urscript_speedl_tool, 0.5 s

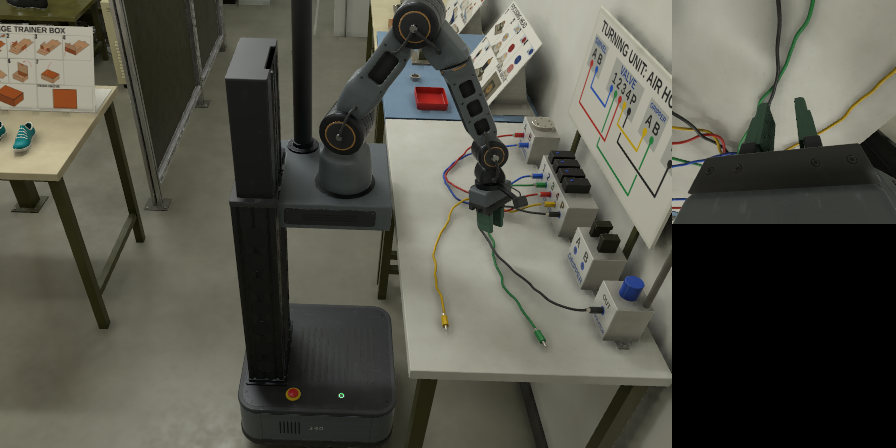R 402 889 1101, 16 97 -20, -77 0 -63, 28. Base. Camera 1843, 2 63 77, 100 -3 0

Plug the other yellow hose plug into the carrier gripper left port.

speedl(in_tool([0.077, 0.225, 0.021, -0.15, -0.01, 0.59]), a=5)
rq_move(180)
set_base([0.000, 0.000, 0.000])
